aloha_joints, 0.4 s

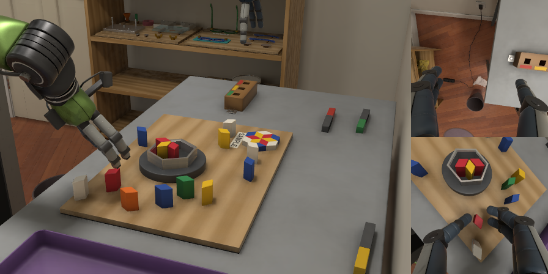R joints 1 -16 98 35 -93 19, 386 -120 80, 44 28 -85, 80 -56 23, 26, tips 0 -22 145, 12 21 147, -12 21 146. L joints 51 25 64 27 -113 43, 433 584 147, 7 7 -99, 2 -100 -7, 126, tips 0 75 145, 12 -74 147, -12 -74 147. Torso joints 843. Camera 816 -798 491, -32 84 -43, 94 35 0
[0.895, 0.436, 1.109, 0.471, -1.974, 0.754, 1.00, 0.000, 0.075, 0.145, 0.012, -0.074, 0.147, -0.012, -0.074, 0.147, 0.009, -0.288, 1.710, 0.611, -1.629, 0.338, 0.21, 0.000, -0.022, 0.145, 0.012, 0.021, 0.147, -0.012, 0.021, 0.146, 0.843]

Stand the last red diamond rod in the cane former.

[0.895, 0.435, 1.111, 0.471, -1.974, 0.754, 1.00, 0.000, 0.075, 0.145, 0.012, -0.074, 0.147, -0.012, -0.074, 0.147, 0.014, -0.289, 1.706, 0.600, -1.634, 0.327, 0.21, 0.000, -0.022, 0.145, 0.012, 0.021, 0.147, -0.012, 0.021, 0.146, 0.843]
